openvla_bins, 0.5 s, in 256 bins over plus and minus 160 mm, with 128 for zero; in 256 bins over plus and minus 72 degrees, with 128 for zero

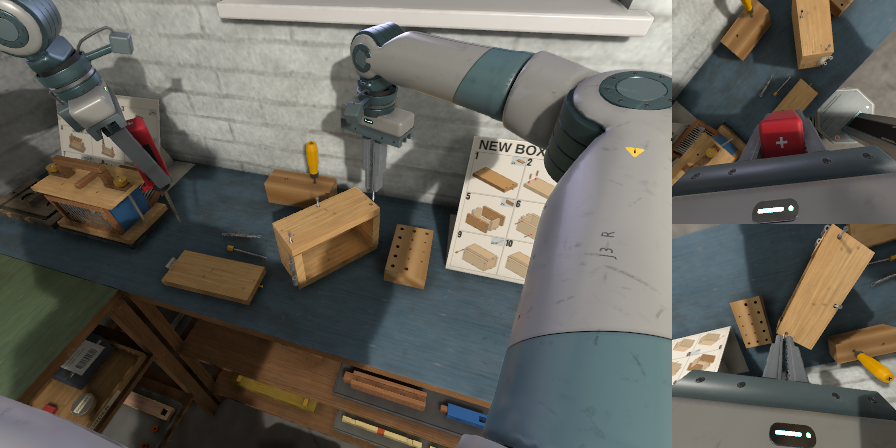R 80 -87 703, 5 71 70, -78 -42 47, 6. L -319 -93 597, 24 60 76, 54 57 -62, 42. Base. Camera 636, -4 -71 -70

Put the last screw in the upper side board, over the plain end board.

127 128 128 128 128 128 0 128 128 128 128 128 128 65 128 128 128
